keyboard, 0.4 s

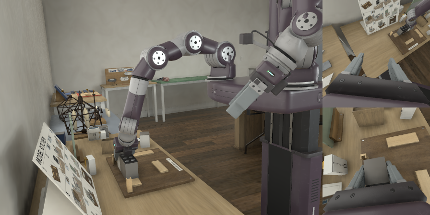R -189 409 1070, -24 75 61, 93 0 36, 57. L 169 121 591, -63 75 21, 32 0 95, 71. Base. Camera 1276, -1 19 98, 100 5 0

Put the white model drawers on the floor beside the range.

R> d1 r4 s2 z14
